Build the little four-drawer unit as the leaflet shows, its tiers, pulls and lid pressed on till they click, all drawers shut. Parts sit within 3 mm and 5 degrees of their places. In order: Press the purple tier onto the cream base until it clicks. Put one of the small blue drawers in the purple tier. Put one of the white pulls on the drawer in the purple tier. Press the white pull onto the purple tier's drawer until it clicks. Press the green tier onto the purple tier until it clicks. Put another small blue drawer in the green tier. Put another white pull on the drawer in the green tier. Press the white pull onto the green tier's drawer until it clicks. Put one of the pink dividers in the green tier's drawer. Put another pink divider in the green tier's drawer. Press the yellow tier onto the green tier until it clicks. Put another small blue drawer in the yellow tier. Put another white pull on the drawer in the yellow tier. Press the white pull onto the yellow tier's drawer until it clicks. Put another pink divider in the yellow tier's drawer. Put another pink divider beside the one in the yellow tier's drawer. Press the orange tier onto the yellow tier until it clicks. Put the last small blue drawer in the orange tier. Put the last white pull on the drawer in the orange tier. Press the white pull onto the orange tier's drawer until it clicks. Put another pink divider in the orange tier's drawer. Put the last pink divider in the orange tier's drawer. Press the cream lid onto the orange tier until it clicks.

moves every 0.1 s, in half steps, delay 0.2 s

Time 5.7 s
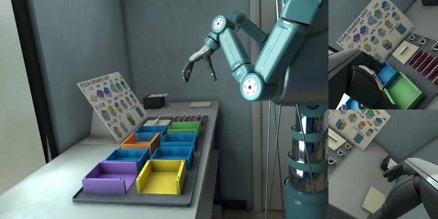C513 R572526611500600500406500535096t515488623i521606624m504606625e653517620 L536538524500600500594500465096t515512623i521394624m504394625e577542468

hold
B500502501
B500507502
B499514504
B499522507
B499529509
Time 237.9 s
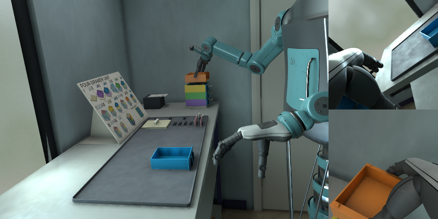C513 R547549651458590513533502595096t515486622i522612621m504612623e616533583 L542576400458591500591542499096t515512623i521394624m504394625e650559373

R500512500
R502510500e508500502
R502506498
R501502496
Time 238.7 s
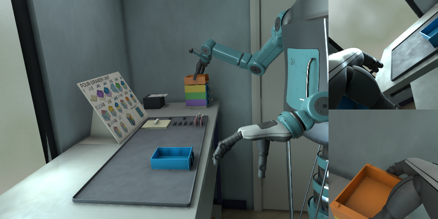C513 R546553650458590513533502595096t515486622i522612621m504612623e616534583 L542576399458591500591542499096t515512623i521394624m504394625e650559373

R502502502
R504500501
R502502498
R500506500
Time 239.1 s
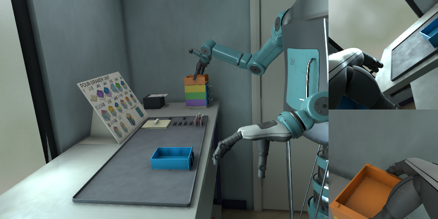C513 R546553651458590513533502595096t515486622i522612621m504612623e616533583 L542576400458591500591542499096t515512623i521394624m504394625e650559373

R498516500t498530502i498461506m500474502
R500522500
R500534500
R500542500
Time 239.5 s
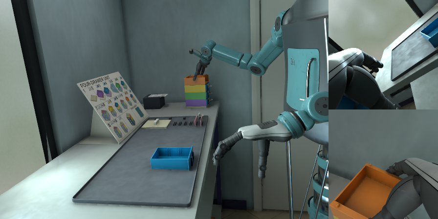C513 R546554651458590513532502595096t516486622i522612621m505612623e616534582 L542576399458591500591542499096t515512623i521394624m504394625e650559373

R500542500t500541502i498468506m499481502
hold
R498540500
hold
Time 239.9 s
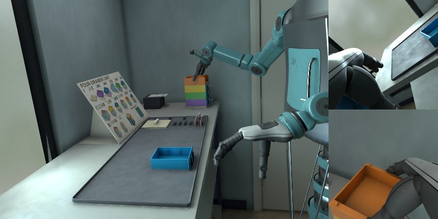C513 R546554651457589513532501595096t519486622i523613620m505612623e617535582 L542576399458591501591542499096t515512623i521394624m504394625e650559373

R498538502
R498528502
R498516500
R498506502
R500496500
R500490500
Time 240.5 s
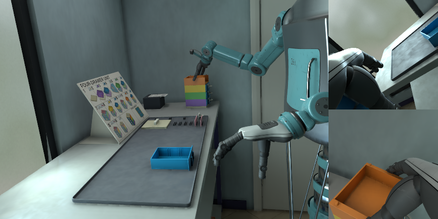C513 R546554651457590513531502595096t518486622i523613620m505612623e616535582 L542576399458591500591542499096t515512623i521394624m504394625e650559373

R500488500
R500486500
R500484500
hold
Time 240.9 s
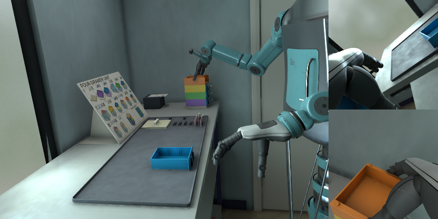C513 R546554651459590512532502595096t517486622i521613620m504612623e616534582 L542576400458591500591542499096t515512623i521394624m504394625e650559373

hold
hold
hold
hold
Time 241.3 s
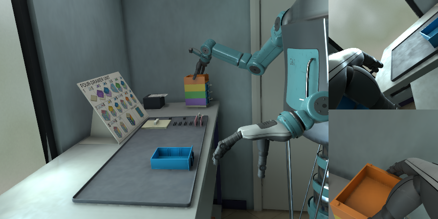C513 R546552651458590512533502595096t517486622i521613620m503612623e616534582 L542576400458591500591542499096t515512623i521394624m504394625e650559373

hold
hold
hold
hold
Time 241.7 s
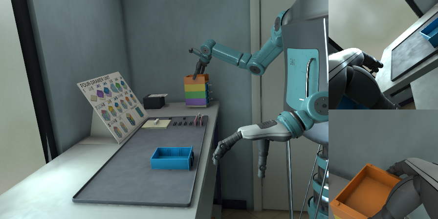C513 R546552651458590513533502595096t517486622i521613620m503612623e616534582 L542576400458591500591542499096t515512623i521394624m504394625e650559373

hold
R500498498
R500502498
R500504498t501540502i500467507
R502504500t501530503i500475506m501485502
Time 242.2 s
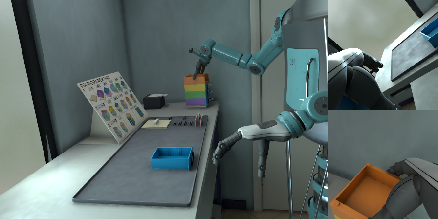C513 R546553651458590513533502595096t517486622i521613620m503612623e615534582 L542576400458591500591542499096t515512623i521394624m504394625e650559373

Rt500510502i500492503m500495501
Rt500499500i500501500m500501500
R500498498t499498499i500501499m500501499
Rt499498499i500501499m500501499
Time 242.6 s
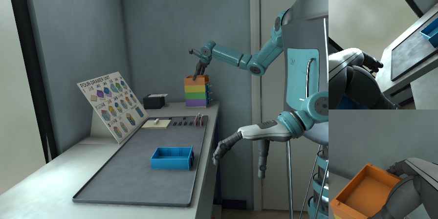C513 R546554651458590513532502595096t518486622i521615620m503613623e616534582 L542576400458591500591542499096t515512623i521394624m504394625e650559373

Rt500499499i500501499m500502498
Rt500495497i500505496m500505496
R500502500t500493496i500505496m500505496
Ri500503497m501503497
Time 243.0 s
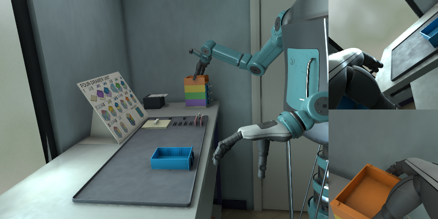C513 R546553651458590513533502595096t517483621i521617618m503615621e616534582 L542576400458591500591542499096t515512623i521394624m504394625e650559373

Rt498496497i500499500
R500496500i500498502
R500478500i500498502m500499500
R500456498t500501501m500497502
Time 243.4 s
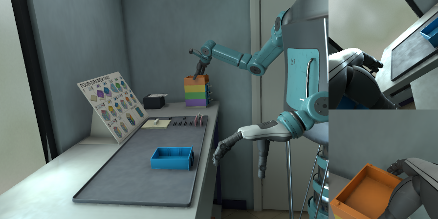C513 R546553651458590513533502595096t516476617i521619615m504619618e616534582 L542576400458591500591542499096t515512623i521394624m504394625e650559373

R500448490498498500500t500508505i500493504m500492505
R497452477498494498500t500511507i500488507m500488507e504482511
R491466447499486496500t500510506i500487507m500488506e511496505
R487482419499480496500t500507503i500488505m500488503e513512495
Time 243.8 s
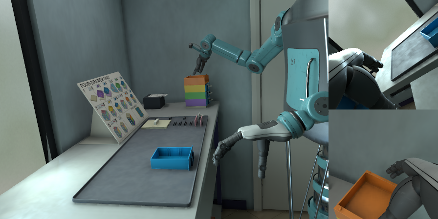C513 R546545649458590512532502595096t515479619i521615619m504614621e615532584 L542576400458591500591542499096t515512623i521394624m504394625e650559373

R484494402499478494500t500509502i500488502m500489501
R482500394497478493500t500513502i500491501m500488500
R481508391497482495500t500509501i500491500m500487500
R480516393499484496500t500503500i500489500m500488500
